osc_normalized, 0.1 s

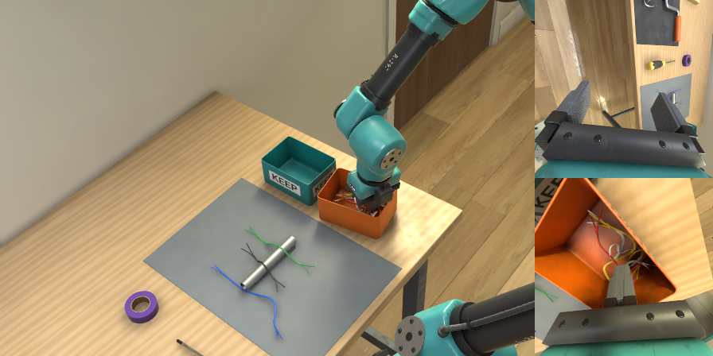R 599 -124 849, 10 -14 -98, -79 -61 1, 0. L 546 382 967, 65 8 -76, 60 -67 44, 94. Camera 502 836 1879, 22 -68 -70, -97 -20 -11

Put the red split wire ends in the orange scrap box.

[0.002, -0.003, -0.009, 0.000, 0.000, 0.000, 1.00, 0.000, 0.000, 0.000, 0.000, 0.000, 0.000, -1.00]
